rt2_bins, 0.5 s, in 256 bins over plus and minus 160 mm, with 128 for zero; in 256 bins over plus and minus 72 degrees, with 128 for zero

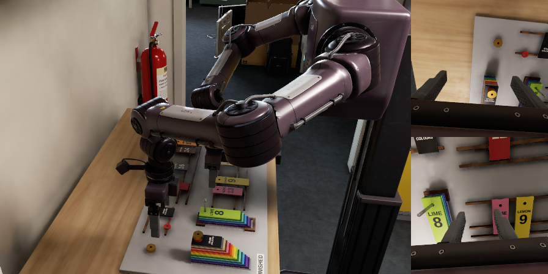R 369 -41 843, 0 0 -100, 1 -100 0, 48. L 466 266 935, 0 0 -100, 2 -100 0, 110. Base. Camera 262 1047 1632, 11 -86 -50, -99 -14 3

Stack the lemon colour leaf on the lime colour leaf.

0 120 54 92 128 128 129 143 128 128 128 128 128 128 0 128 128 128
